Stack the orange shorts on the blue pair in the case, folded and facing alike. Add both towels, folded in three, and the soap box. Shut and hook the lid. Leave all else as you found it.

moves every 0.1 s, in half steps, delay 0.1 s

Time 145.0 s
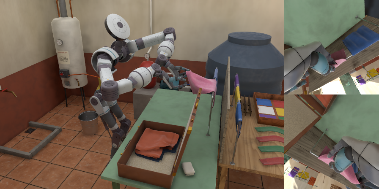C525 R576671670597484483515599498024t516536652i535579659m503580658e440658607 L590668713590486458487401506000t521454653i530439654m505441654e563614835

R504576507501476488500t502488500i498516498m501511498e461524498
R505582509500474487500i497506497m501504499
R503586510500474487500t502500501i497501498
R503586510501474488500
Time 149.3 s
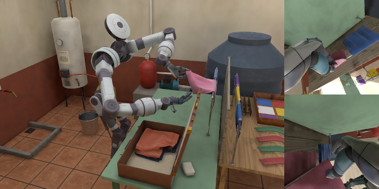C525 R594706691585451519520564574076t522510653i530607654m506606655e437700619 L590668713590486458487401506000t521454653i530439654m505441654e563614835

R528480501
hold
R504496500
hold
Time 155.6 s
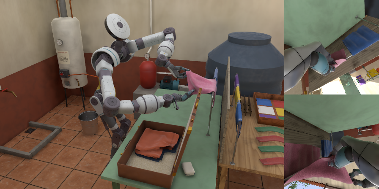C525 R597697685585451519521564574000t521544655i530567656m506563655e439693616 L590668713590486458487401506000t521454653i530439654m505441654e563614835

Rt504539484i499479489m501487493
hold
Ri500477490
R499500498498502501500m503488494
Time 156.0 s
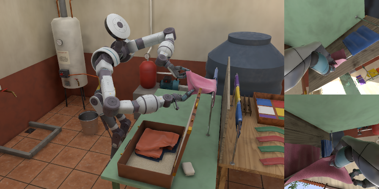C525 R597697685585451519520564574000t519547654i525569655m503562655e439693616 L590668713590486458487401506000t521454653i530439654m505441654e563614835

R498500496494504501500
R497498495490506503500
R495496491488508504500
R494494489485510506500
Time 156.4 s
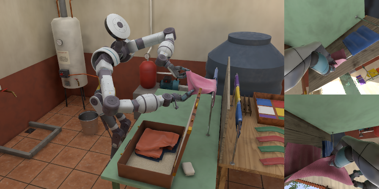C525 R597697684586453518522569569000t519547654i527569655m504562655e438689614 L590668713590486458487401506000t521454653i530439654m505441654e563614835

R492492489483512507500 L498498501501500502500
R492488489483512507500
R490488489483512507500
R490484489483512507500 L500498500
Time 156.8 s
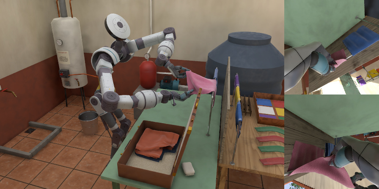C525 R595695682590459516525577558000t520547654i527569655m504562655e438677610 L589668713590487458488401505000t521454653i530439654m505441654e563613835

R488482490483512507500
R488480490482512505500 L499496503
R487480493480512506500e506438490 L496496502
R487478493481514507500e507440492
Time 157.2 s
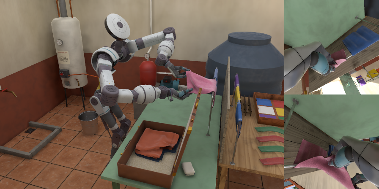C525 R593692680592463514527584547000t520547654i527569655m504562655e439666608 L589667714590487458488401505000t521454653i530439654m505441654e563613835

R486476494483514507500e506442495 L498496501
R486476494483512507500e504446495 L499496503
R487474496483512507500e505450497 L498494501
R485476497483512507500 L496496502501500502500
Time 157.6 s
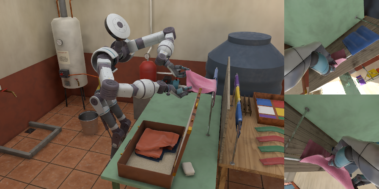C525 R590688679594469510527590534000t520547654i527569655m504562655e440655606 L589666714590487458488401505000t521454653i530439654m505441654e562612836

R487470496483512507500 L496492502
R485472497483512507500 L496494502
R486470498482514505500 L496494502
R484470499482514505500 L498494501
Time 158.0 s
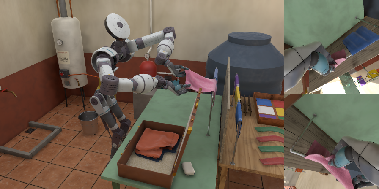C525 R586682677596474504525595518000t520547654i527569655m504562655e441645606 L588665714590487458488401505000t521454653i530439654m505441654e562611836

R484468499483512507500 L498494501
R484468499483512507500 L496494502
R484466499484512504500 L495492503
R484466499488512506500 L495490503501502502500
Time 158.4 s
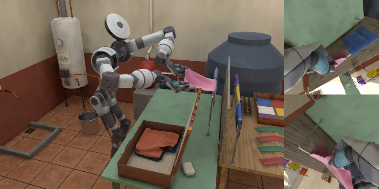C525 R583676677598478500522597505000t520547654i527569655m504562655e442640607 L588664714590487458489401505000t521454653i530439654m505441654e562611836

R482466500493508508500 L495488503503502505500
R480462501496506509500 L491484505502500508500
R476458501498504510500 L487480505502500508500
R473452500501502511500e483458502 L482472505504502507500
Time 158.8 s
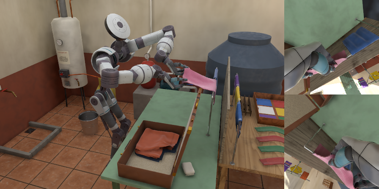C525 R579669677599484496516599499000t520547654i527569655m504562655e442635607 L586661715590491458492400504000t521454653i530439654m505441654e561609838

R471450501502502512500 L480468506504502507500
R468446503500502513500 L478462509504500507500
R467444506500502513500 L476460510504500507500
R465442507501502511500 L472454510504500507500
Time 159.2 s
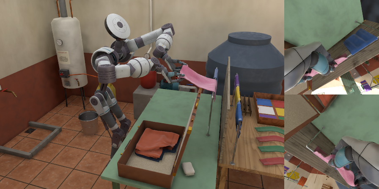C525 R572659677600493494507600499000t520547654i527569656m504562655e438626607 L582655717590497457497400501000t521454653i530439654m505441654e559604840

R463440508501502511500 L470452511505500509500
R463436506501502511500 L468450512505500509500
R461434507502502512500 L468448512502500508500e481462515
R463438508502500512500e479462507 L470452511502500508500
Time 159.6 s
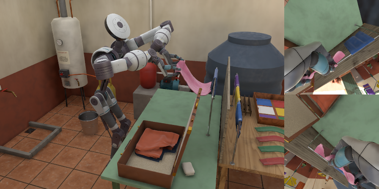C525 R564648678600501493499600500000t520547654i527569656m505562655e433620607 L575645719590504456503400498000t521454653i530439654m505441654e556598843

R466442509501500511500 L472454510503500505500
R474452507499502507500 L479464507503500505500
R482466505500502504500 L485474506
R492480502 L494484501501500502500
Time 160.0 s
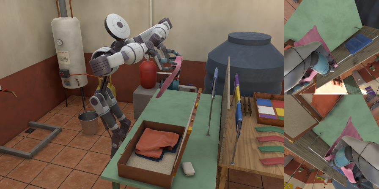C525 R556637680599508493492600500000t520547654i527569656m505562655e429614608 L570637721589508456507400497000t521454653i530439654m505441654e553591845

R498492501501500502500 L498494501
hold
hold
hold
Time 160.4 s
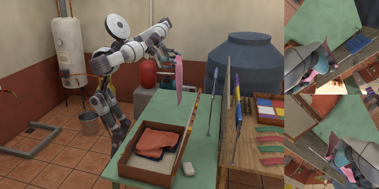C525 R556636680599509493491600501000t520548654i527569656m505562655e428613609 L569635722589509456508400496000t521454653i530439654m505440654e552590846

hold
hold
L502502499
hold
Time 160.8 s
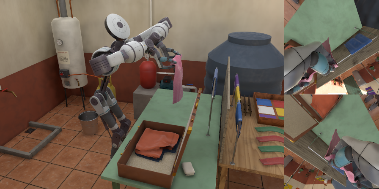C525 R556635680599509493491600501000t520548654i527569656m505562655e428613609 L569635722589508456507400496000t521454653i530439654m505440654e552590846

L502502499
hold
hold
hold
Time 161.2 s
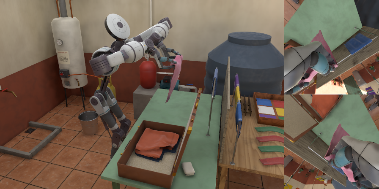C525 R556636680599509493491600501000t520548654i527569656m505562655e428613608 L570636721589508456508400496000t521454653i530439654m505440654e552590846

hold
hold
hold
hold
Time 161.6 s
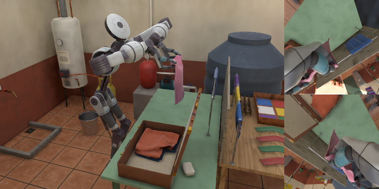C525 R556636680599509493491600501000t520548654i527569656m505562655e428613609 L570636721589508456508400496000t521454653i530439654m505440654e552590846

hold
hold
hold
hold
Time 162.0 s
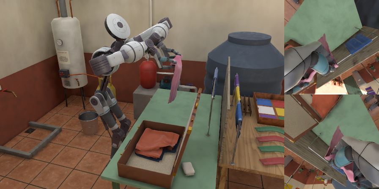C525 R556636680599509493491600501000t520548654i527569656m505562655e428613609 L569636721589508456508400496000t521454653i530439654m505441654e552590846

hold
hold
hold
hold
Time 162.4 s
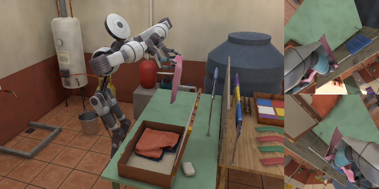C525 R556636680599509493491600501000t520548654i527569656m505562655e428613609 L570636721589508456508400496000t521454653i530439654m505440654e552590846

hold
hold
hold
hold
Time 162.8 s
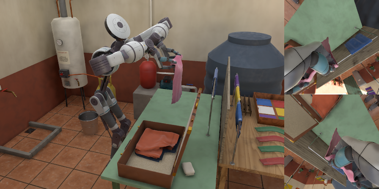C525 R556636680599509493491600501000t520548654i527569656m505562655e428613609 L570636721589508456508400496000t521454653i530439654m505440654e552590846

hold
hold
hold
hold
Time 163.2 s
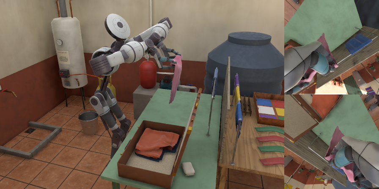C525 R556636680599509493491600501000t520548654i527569656m505561655e428613609 L570636721589508456508400496000t521454653i530439654m505441654e552590846

hold
hold
hold
hold
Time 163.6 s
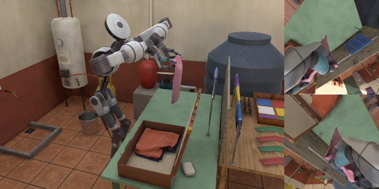C525 R556636680599509493491600501000t520548654i527569656m505561655e428613609 L570636721589508456508400496000t521454653i530439654m505441654e552590846

hold
hold
hold
hold
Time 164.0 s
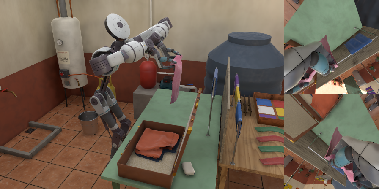C525 R556636680599509493491600501000t520548654i527569656m505561655e428613609 L570636721589508456508400496000t521454653i530439654m505440654e552590846

hold
hold
hold
hold
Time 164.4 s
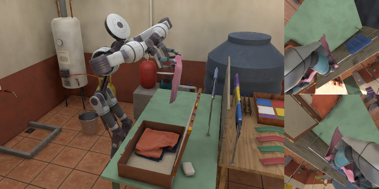C525 R556636680599509493491600501000t520548654i527569656m505561655e428613609 L570636721589508456508400496000t521454653i530439654m505440654e552590846

B500499499
B501497494
B504494484
R500500496 B507490473
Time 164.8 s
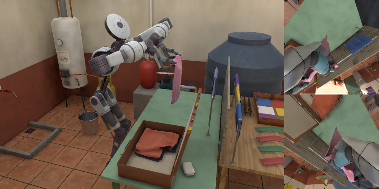C525 R555635679599509491491600501000t520548654i527569656m505561655e427613608 L569636720589508455508400496000t521454653i530439654m505441654e552591844

B509486462
B511481452
B513478443
B515475436
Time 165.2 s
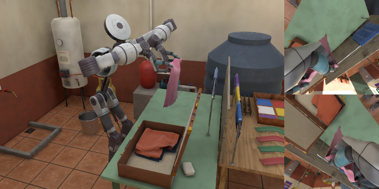C525 R542635651597509478492600502000t520548654i527569656m505561655e405613599 L561636690582509443507400495000t521454653i530439654m505440654e563591815

B516473429
B517470424
Rt505535485 B518469420
B519468417
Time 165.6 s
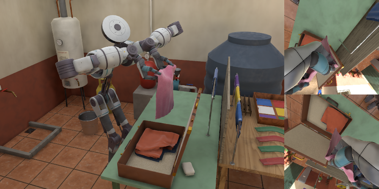C525 R518635619591509460492600503000t520548654i527569656m505561655e379613594 L545636653570509429506400494000t521454653i530439655m505440654e569590782

B519467416
B518467417
L496498502 B517469420
B517470423
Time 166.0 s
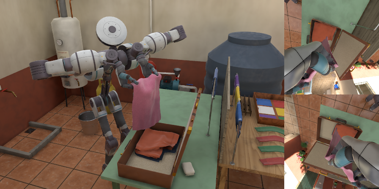C525 R480636583579509440493600506000t520548654i527569656m505562655e338613593 L514636610551509414504400492000t521454653i530439655m505440654e568590730

B516472428
B515475435
B513478443
B511482452
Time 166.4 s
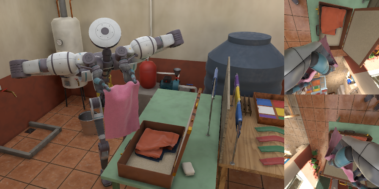C525 R437636560564509424495600507000t520548654i527569656m505562655e297613603 L476636579531509405502400492000t521454653i531439655m505440654e553590678

B509485461
B507489471
B505493482
hold
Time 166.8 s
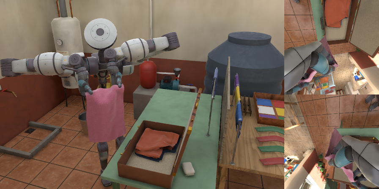C525 R419636554557509418495600507000t520548654i527569656m505561655e285613608 L460636570523509403502400492000t521454653i531438655m505440654e546590663

hold
hold
hold
hold
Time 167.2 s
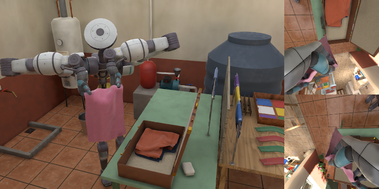C525 R420635554557509418495600507000t520548654i527569656m505561655e283613609 L460636570522509403502400492000t521454653i531438655m505440654e545590661

hold
hold
hold
hold
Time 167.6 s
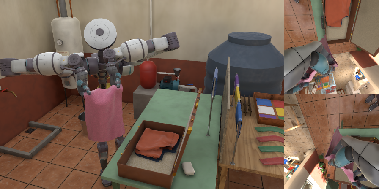C525 R419636554557509418495600507000t520548654i527569656m505561655e283613609 L459636569522509403502400492000t521454653i531438655m505440654e545590661

hold
hold
hold
hold
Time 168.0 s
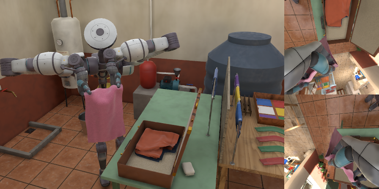C525 R419635554557509418495600507000t520548654i527569656m505561655e283613609 L460636570522509403502400492000t521454653i531438655m505440654e545590661

hold
hold
hold
hold
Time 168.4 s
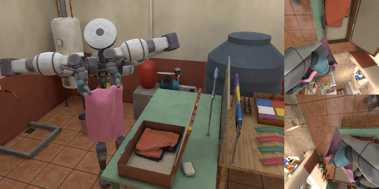C525 R419635554557509418495600507000t520548654i527569656m505561655e283613609 L459636570522509403502400492000t521454653i531438655m505440654e545590661

hold
hold
hold
hold
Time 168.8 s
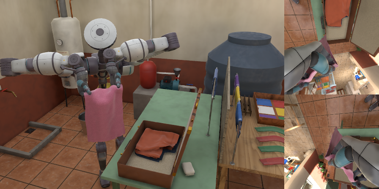C525 R419635554557509418495600507000t520548654i527569656m505561655e283613609 L459636569522509403502400492000t521454653i531438655m505440654e545590661

hold
hold
hold
hold
hold
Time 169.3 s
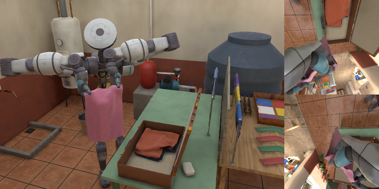C525 R419635554557509418495600507000t520548654i527569656m505561655e283613609 L459636570522509403502400492000t521454653i531438655m505440654e545590661

hold
hold
hold
hold
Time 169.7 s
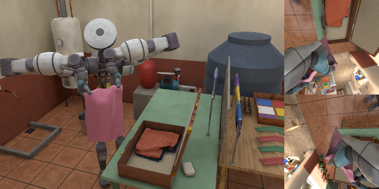C525 R419635554557509418495600507000t520548654i527569656m505561655e283613609 L459636570522509403502400492000t521454653i531438655m505440654e545590661

hold
hold
hold
hold
